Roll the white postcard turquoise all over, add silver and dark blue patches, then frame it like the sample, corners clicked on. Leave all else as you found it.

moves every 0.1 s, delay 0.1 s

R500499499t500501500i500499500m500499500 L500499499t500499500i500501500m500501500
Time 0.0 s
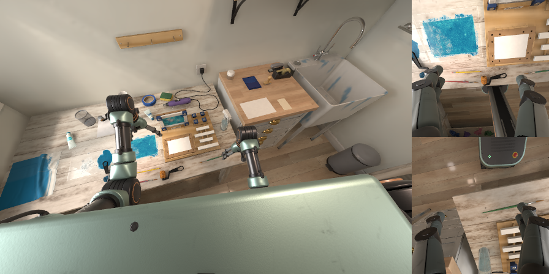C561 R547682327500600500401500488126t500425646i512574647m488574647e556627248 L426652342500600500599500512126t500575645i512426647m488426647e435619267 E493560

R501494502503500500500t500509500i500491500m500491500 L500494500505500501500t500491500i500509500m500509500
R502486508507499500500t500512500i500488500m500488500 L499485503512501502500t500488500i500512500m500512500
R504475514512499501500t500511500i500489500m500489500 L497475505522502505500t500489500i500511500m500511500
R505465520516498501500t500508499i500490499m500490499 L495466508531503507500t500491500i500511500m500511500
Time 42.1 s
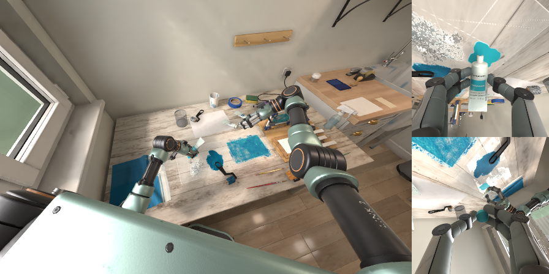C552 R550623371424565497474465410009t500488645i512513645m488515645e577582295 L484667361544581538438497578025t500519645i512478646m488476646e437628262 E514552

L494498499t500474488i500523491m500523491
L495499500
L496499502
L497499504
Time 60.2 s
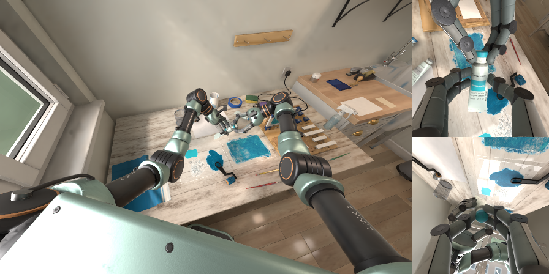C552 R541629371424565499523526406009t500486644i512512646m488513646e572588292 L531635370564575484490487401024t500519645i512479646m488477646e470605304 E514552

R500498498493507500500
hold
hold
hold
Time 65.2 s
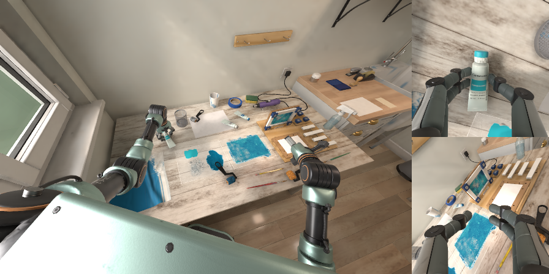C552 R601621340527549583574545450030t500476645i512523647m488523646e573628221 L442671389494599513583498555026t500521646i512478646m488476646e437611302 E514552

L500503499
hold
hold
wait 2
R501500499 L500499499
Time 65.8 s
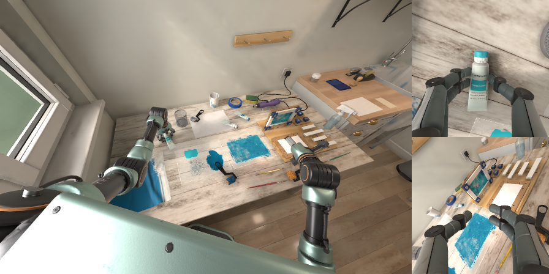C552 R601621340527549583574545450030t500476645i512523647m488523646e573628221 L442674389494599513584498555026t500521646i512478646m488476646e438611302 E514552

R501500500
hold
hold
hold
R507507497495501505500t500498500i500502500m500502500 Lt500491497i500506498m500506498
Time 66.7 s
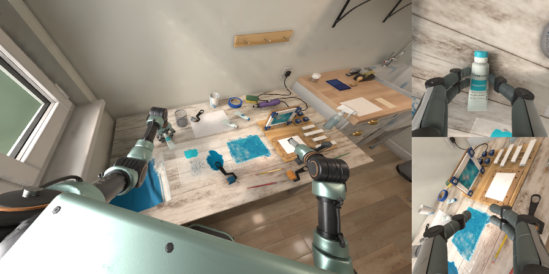C552 R607629339521566572564546439033t500475645i512525647m488525646e588625225 L442674389494599513584498555030t500523646i512477646m488475647e438611302 E514552

R538540492469511521500 Lt500508499i500493500m500493500
R533535493471510518500 L499493499t500511499i500490500m500491500
R527529494475509513500 L499486499t500508499i500493500m500493500
R525528494477509511500 L499481498m500498500
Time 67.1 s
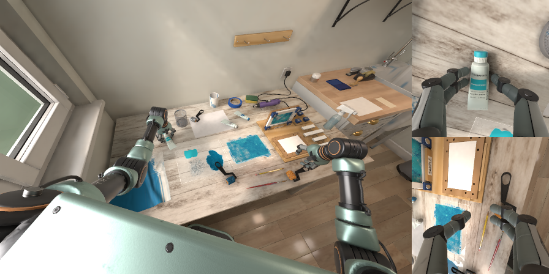C552 R622647335504594534542529414034t500474645i512525647m488525646e602616241 L442673389494599513584498555043t500530646i512471646m488469647e437611302 E514552

R522526494479508509500 L500475498501500500500
R520524495481507507500 L502470498502500500500
R514520496487505505500 L507469495507502499500
R507515497494502502500 L513469490514504497500
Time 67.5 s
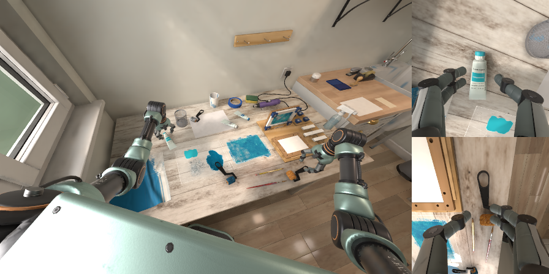C552 R632658332492600503528505404034t500474645i512525647m488525646e604608258 L442663389494599515584497555050t500534645i512467646m488466647e436612301 E514552

R503511496 L518467485519506496500
R500505496 L521464482523507496500
L525462481526507496500
L529458481528507496500
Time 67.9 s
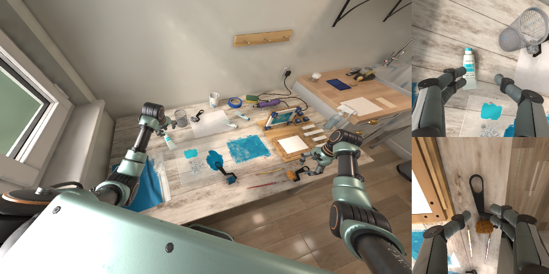C552 R634664331490599497526500403034t500474645i512525647m488525646e604606262 L450648384501591541587479545050t500534645i512467646m488467647e430619287 E514552

L531456481530508496500
L528459482528507497500
R500499500 L525463484526506497500
L517473489519504498500
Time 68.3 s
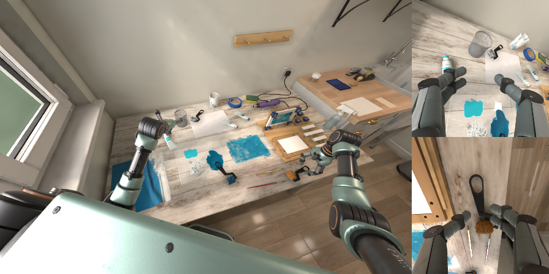C552 R634664331490599498526500403034t500474645i512525647m488525646e604606262 L464627376512563577589459519050t500534645i512467646m488467647e432627263 E514552

L511482492513502499500
L506490496507501499500
L502496498
L500499499501500500500
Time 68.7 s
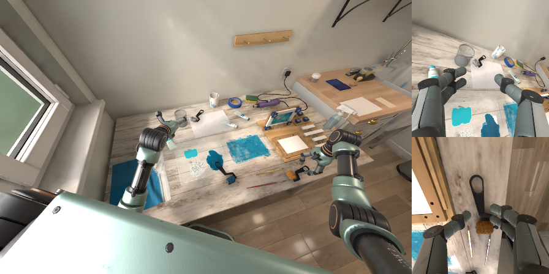C552 R634664332490599498526500403034t500474645i512525647m488525646e603605262 L468620374516549586589455509050t500534645i512467646m488467647e436628257 E514552

hold
hold
L499499499
hold
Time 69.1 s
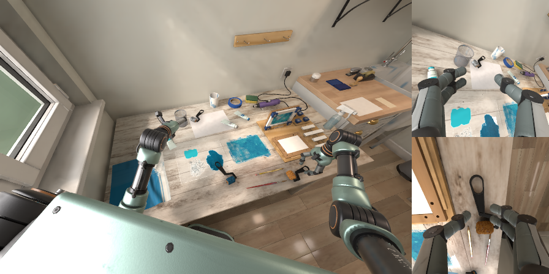C552 R634664332490599498526500403034t500474645i512525647m488525646e604605262 L469620373516549586589455509050t500534645i512467646m488467647e436628256 E514552

hold
R499498499 L499500500
hold
L499499499
R499499499
L499499499
R499502499
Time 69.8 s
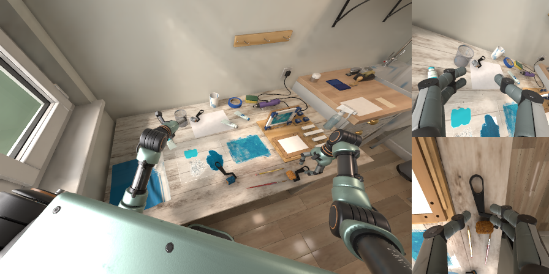C552 R634664332490599498526500403034t500474645i512525647m488525646e604606262 L469620374516549586589455509050t500534645i512467646m488467647e436628256 E514552

R499509499
R499516499
R499519500
R498518500500500499500
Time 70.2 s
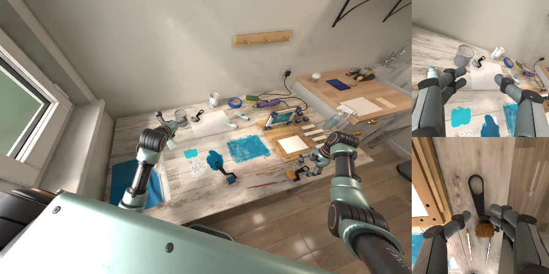C552 R634668332490599498526500403034t500474645i512525647m488525646e603606262 L469620374516549586589455509050t500534645i512467646m488467647e436628256 E514552

R498513499
R499509499
R500503499
hold
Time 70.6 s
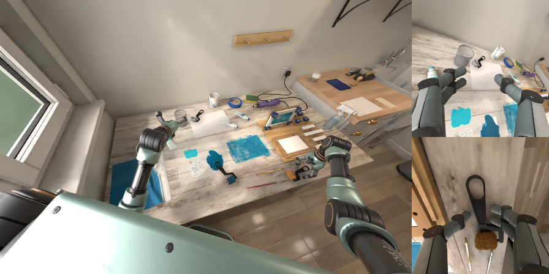C552 R634674332491600497526500403034t500474645i512525646m488525646e602606264 L469620374516548586589455509050t500534645i512467646m488467647e436628256 E514552

hold
hold
Rt500505500i500496500m500496500
R500500499
Rt500505500m500496500
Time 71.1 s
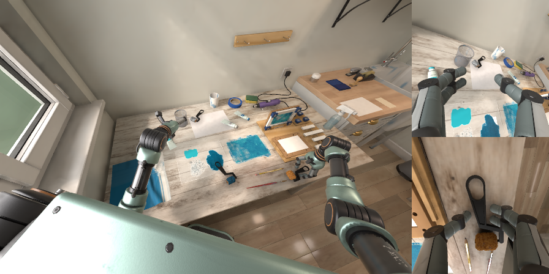C552 R634674332491600497526500403031t500476646i512525646m488524646e602606264 L469620374516549586589455509050t500534645i512467646m488467647e436628257 E514552

Rt500505500i500496500m500496500
Rt500505500i500496500m500496500
Rt500505500i500496500m500496500
Rt500505500i500496500m500496500
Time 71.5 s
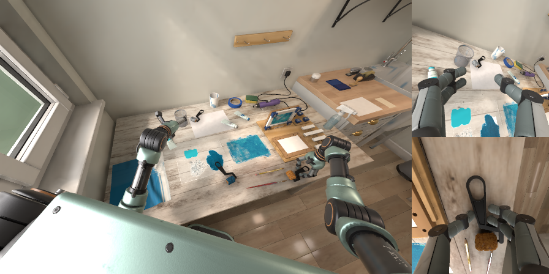C552 R634674332491600497526500403021t500482645i512522646m488519646e602606264 L469620374516549586589455509050t500534645i512467646m488467647e436628257 E514552

Rt500505500i500496500m500496500
Rt500499500i500496500m500501500
R499498499t500499500i500496501
R499491499t500508497i500496499m500494498
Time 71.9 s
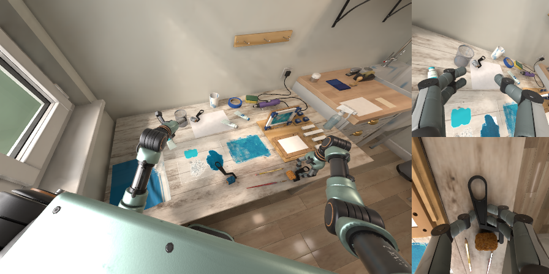C552 R634674332491600497526500403018t500484646i512519646m488519647e602606264 L469620374516549586589455509050t500534645i512467646m488467647e436628257 E514552

R500481499t500521491i500488496m500485495
R499470500t500530484i500481491m500477491
R495465501501498501500t500530482i500477489m500475489
R488470507504486501500i500476489
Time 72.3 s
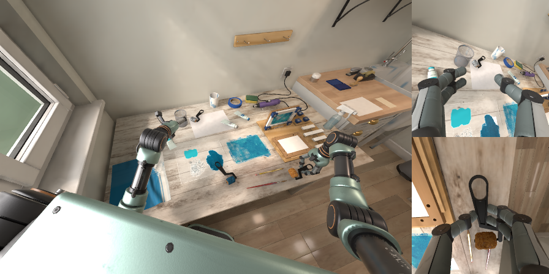C552 R633665332491600498526500404013t500487645i512518647m488517646e602606262 L469620374516549586589455509050t500534645i512467646m488467647e436628256 E514552

R481478513507473502500t500529483
R472484519510464502500
R467486523512459501500
R466488524513457500500
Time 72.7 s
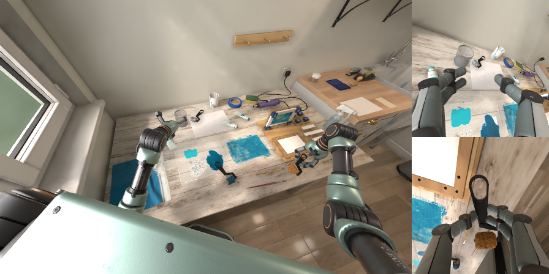C552 R624656339488599505564512424013t500487645i512518646m488517646e601607263 L469620374516549586589455509050t500534645i512467646m488467647e436628256 E514552

R465488524514456499500
R466488524515456497500
R465488524516456496500
R465487524516456495500
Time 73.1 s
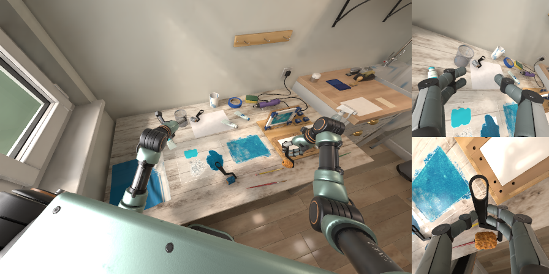C552 R608651351483597518598519490013t500487645i512518646m488517646e591609267 L469620374516549586589455509050t500534645i512467646m488467647e436628256 E514552

R466488524516458494500
R470489521515463494500
R476491516512470494500
R482493511509478495500
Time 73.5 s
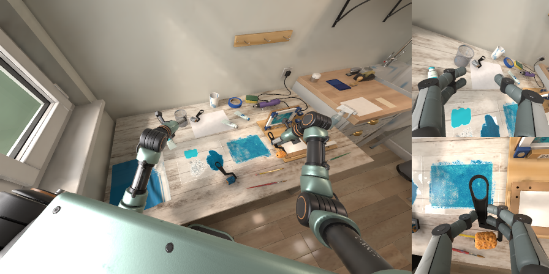C552 R595647361479594528588506546013t500487645i512518646m488517646e585610270 L469620374516549586589455509050t500534645i512467646m488467647e436628256 E514552

R488495508507485496500
hold
R498499500501498500500t500528484i500476489m500475489
hold
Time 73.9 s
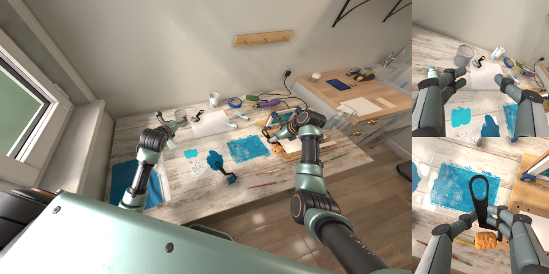C552 R592646364478593531581500558013t500487645i512518646m488517646e582610271 L469620374516549586589455509050t500534645i512467646m488467647e436628256 E514552

hold
hold
B499498504
B498496512
B497492521
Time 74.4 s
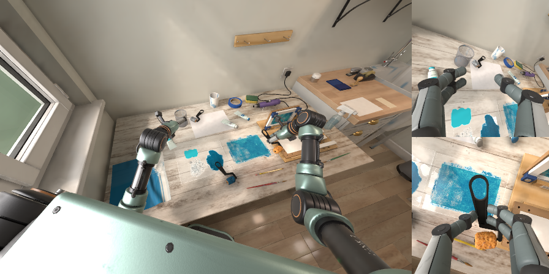C552 R592646364478593531581500558013t500487645i512518646m488517646e583610271 L469621373516549586589455509050t500534645i512467646m488467647e436628256 E514552

B496489529
B495486536
B494484543
B492481552
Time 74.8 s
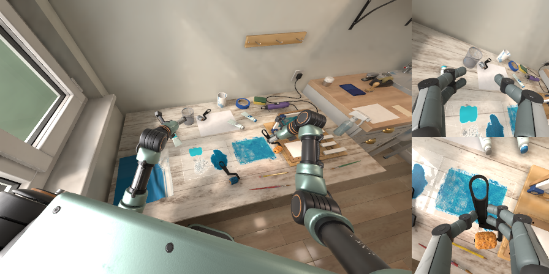C552 R592646364478593531581500558013t500487645i512518646m488517646e582610272 L469620373516549586589455509050t500534645i512467646m488467647e436628254 E514552

B492479558
B491477563
B491475568
B490473572
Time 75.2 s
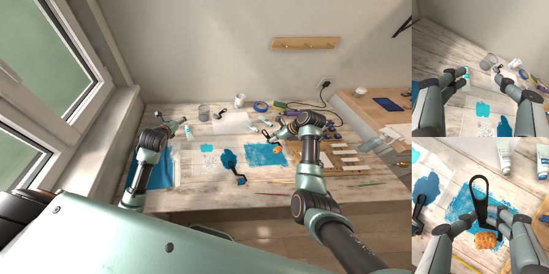C552 R592646364478593531581500558013t500487645i512518646m488517646e583610272 L469620373516549586589455509050t500534645i512467646m488467647e436628253 E514552

Rt500527485i500475488 B490471575
B490470579
B490469582
B489469583
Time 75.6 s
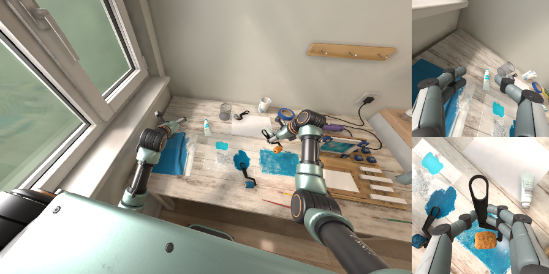C552 R592646364478593531581500558013t500487645i512518646m488517646e582610273 L469620374516549586589455509050t500534645i512467646m488467647e436628253 E514552

B489469583
B489470581
B490471578
B490471578
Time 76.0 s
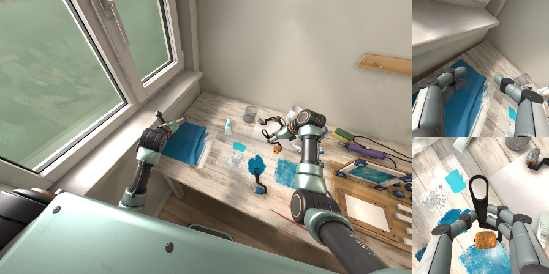C552 R592646364478593531581500558013t500487645i512518646m488517646e582610273 L469620374516548586589455509050t500534645i512467646m488467647e436628254 E514552

B490473574
B491475569
B491476565
B492478559
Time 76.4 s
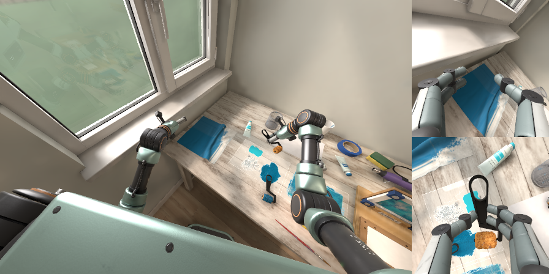C552 R592646364478593531581500558013t500487645i512518646m488517646e582610273 L469620374516549586589455509050t500534645i512467646m488467647e436628254 E514552

B493481551
B494483545
B494486539
B495489531
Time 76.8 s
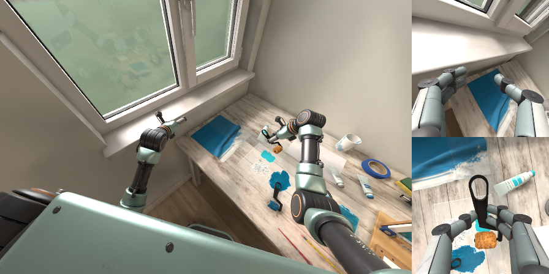C552 R591646364478593531581500558013t500487645i512518646m488517646e582610272 L469620374516549586589455509050t500534645i512467646m488467647e436628256 E514552

B497492522
B498495514
hold
hold
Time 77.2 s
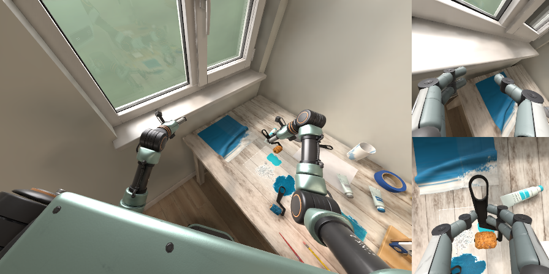C552 R591646364478593531581500558013t500487645i512518646m488517646e582610271 L469620374516549586589455509050t500534645i512467646m488467647e436628256 E514552

hold
hold
hold
R499508501
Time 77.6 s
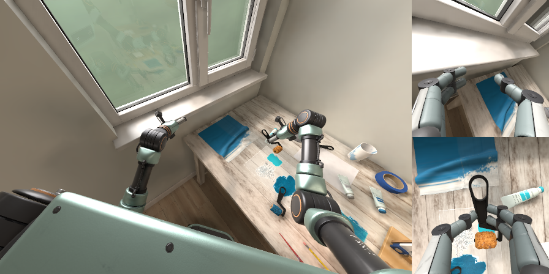C552 R591646364478593531581500558013t500487645i512518646m488517646e583610271 L469620374516549586589455509050t500534645i512467646m488467647e436628256 E514552

R498518504500499500500
R496525506
R496526507501499500500
R497523505
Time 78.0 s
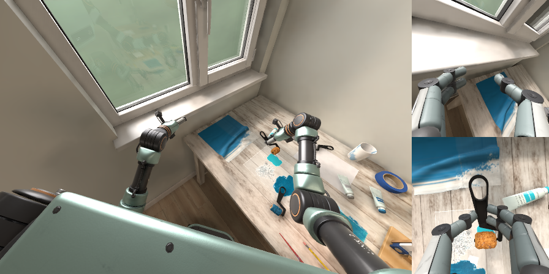C552 R591653365478593530581500559013t500487645i512518646m488517646e581610272 L469620374516549586589455509050t500534645i512467646m488467647e436628256 E514552

R499515503501499499500
R499507501
R499501500500500500500
hold
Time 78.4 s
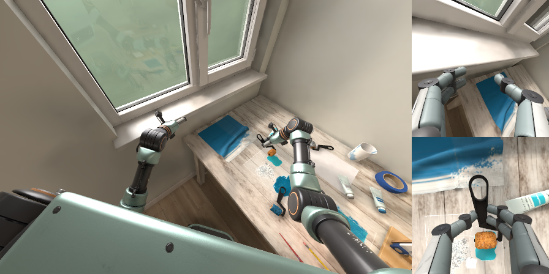C552 R590661367478593531580499560013t500487645i512518646m488517646e580609273 L469620374516549586589455509050t500534645i512467646m488467647e436628256 E514552

hold
R499506499500499498500
R499514499500498495500
R498516499500498494500
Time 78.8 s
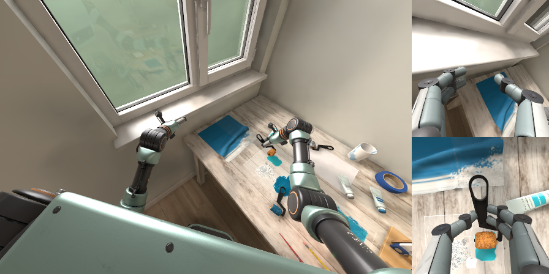C552 R590662368478593530580499560013t500487645i512518646m488517646e580609273 L469620374516549586589455509050t500534645i512467646m488467647e436628256 E514552

R499515497499498495500
R504509492499499497500
R510504486500499498500
R514501481
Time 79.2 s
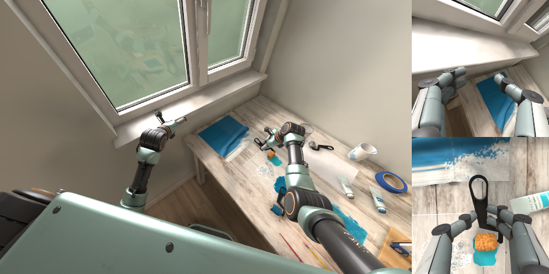C552 R591668366484595529578494563013t500487645i512518646m488517646e579611271 L469621373516549586589455509050t500534645i512467646m488467647e436628256 E514552

R515500479
R515499480t500527486i500474487
R514500481
R508500488
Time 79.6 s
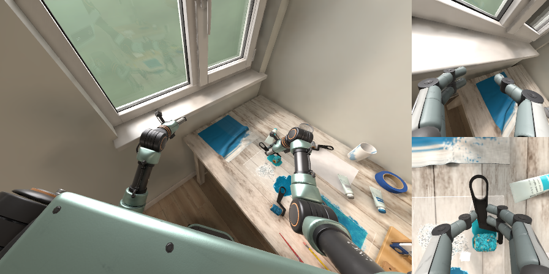C552 R597668357485595529577493563013t500487645i512518646m488516646e583615264 L469620374516549586589455509050t500534645i512467646m488467647e436628256 E514552

R502500497
R493499507
R487499515
R484499520
